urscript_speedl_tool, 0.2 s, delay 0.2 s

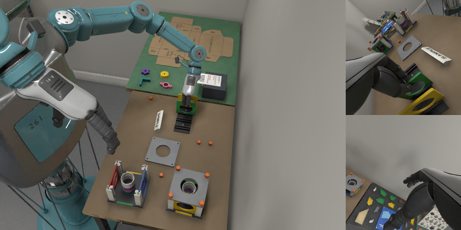R -146 405 298, 0 100 0, 92 0 -38, 96, tips 15 -12 123, 21 106 124, 4 106 125. L 89 910 850, 0 100 0, 19 0 98, 3, tips 15 -36 125, 21 -54 126, 4 -54 125. Base. Camera 997, 2 76 65, 100 -3 0

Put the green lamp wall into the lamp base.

speedl(in_tool([0.000, 0.000, 0.000, 0.00, 0.00, 0.00]), a=5) # right
rq_move(0) # right
set_thumb([0.000, 0.000, 0.000]) # right
set_index([0.000, 0.000, 0.000]) # right
set_middle([0.000, 0.000, 0.000]) # right
speedl(in_tool([0.018, -0.056, -0.099, 0.06, -0.01, 0.00]), a=5) # left
rq_move(255) # left
set_thumb([0.005, -0.036, -0.017]) # left
set_index([-0.004, 0.016, -0.013]) # left
set_middle([0.000, 0.011, -0.004]) # left
set_base([0.000, 0.000, 0.00])
